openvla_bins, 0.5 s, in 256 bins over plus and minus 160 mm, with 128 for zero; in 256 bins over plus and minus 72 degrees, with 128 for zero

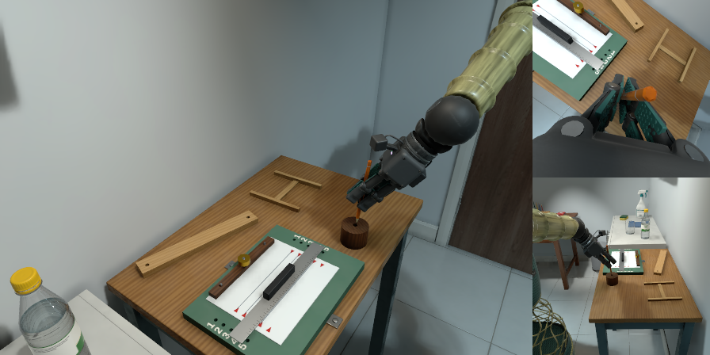R 198 41 811, -55 61 57, 27 -52 81, 6. Base. Camera 1375, -4 -85 -53

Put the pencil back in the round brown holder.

128 136 133 128 128 128 0 128 128 128
